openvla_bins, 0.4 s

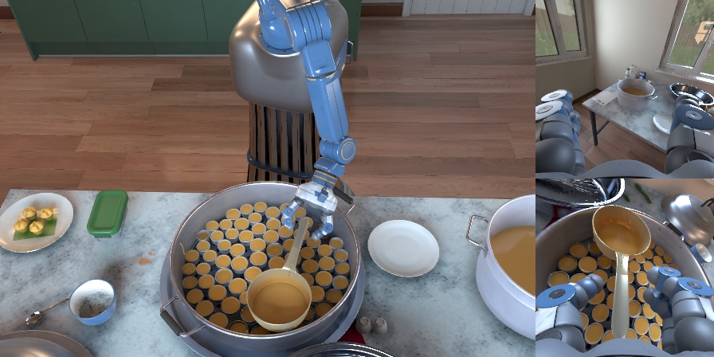R 91 123 1341, -39 92 0, -92 -39 -1, 49, tips 0 -37 115, 15 35 117, -15 35 117. L 522 -538 1525, 43 69 -59, -89 24 -38, 115, tips 0 72 116, 15 -71 117, -15 -71 117. Camera 1266, -5 -69 -72

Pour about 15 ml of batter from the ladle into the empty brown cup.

128 130 128 127 129 129 109 128 129 128 128 127 128 128 127 128 128 128 128 128 128 128 255 128 128 128 128 128 128 128 128 128
